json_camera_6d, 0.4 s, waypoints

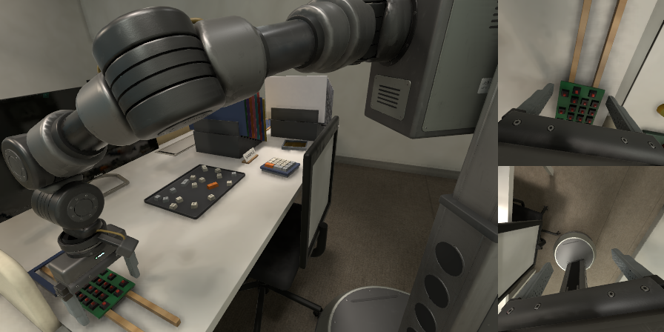R 597 -262 799, 6 90 43, 100 -9 4, 110. L -267 243 474, 6 90 43, -47 41 -78, 98. Camera 1184, -6 -90 -43
{"right": {"position": [0.597, -0.262, 0.799], "rotation": [-0.074, -0.430, 0.900, 0.995, -0.090, 0.039], "gripper": 0.110}, "left": {"position": [-0.267, 0.243, 0.474], "rotation": [0.880, 0.155, -0.448, -0.470, 0.410, -0.782], "gripper": 0.098}}

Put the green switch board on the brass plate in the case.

{"right": {"position": [0.597, -0.262, 0.799], "rotation": [-0.074, -0.430, 0.900, 0.995, -0.089, 0.039], "gripper": 0.110}, "left": {"position": [-0.266, 0.245, 0.475], "rotation": [0.880, 0.156, -0.448, -0.471, 0.409, -0.782], "gripper": 0.072}}
